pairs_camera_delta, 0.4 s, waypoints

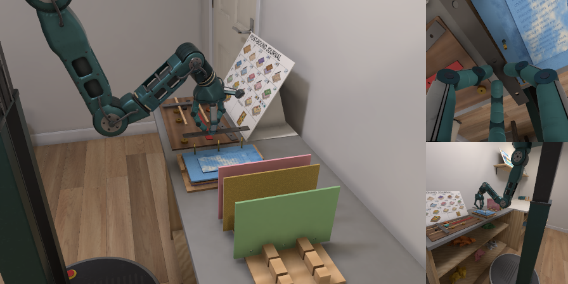R -10 -44 1157, 1 88 48, -72 33 -61, 18, tips 0 -16 151, 17 10 152, -14 8 151. Base. Camera 630, 0 -87 -49

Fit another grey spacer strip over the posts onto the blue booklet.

position x=+1 y=+5 z=-4 rotation rx=-0.7 ry=+0.3 rz=+0.4 grip=-15 thumb thumb_x=+0 thumb_y=+1 thumb_z=+0 index index_x=-7 index_y=-4 index_z=-3 middle middle_x=+4 middle_y=-3 middle_z=-2 | base forward=+0 left=+0 turn_left=+0.0
